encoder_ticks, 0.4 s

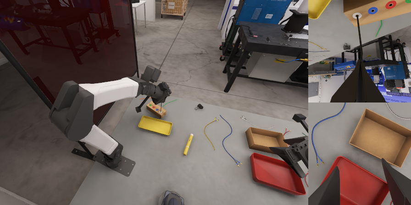R joints -27 -13 122 58 68 108, 351 -336 131, 35 24 -91, 71 -70 10, 75. L joints 14 -14 128 20 73 -32, 400 191 123, 61 -44 -66, 72 66 22, 2. Camera -86 32 646, 64 27 -72, 40 -92 0
1737,1904,3434,2707,2824,3282,75,2203,1890,3500,2272,2884,1684,2

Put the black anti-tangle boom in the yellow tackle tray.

1737,1904,3434,2707,2824,3282,75,2204,1881,3445,2336,2884,1685,0
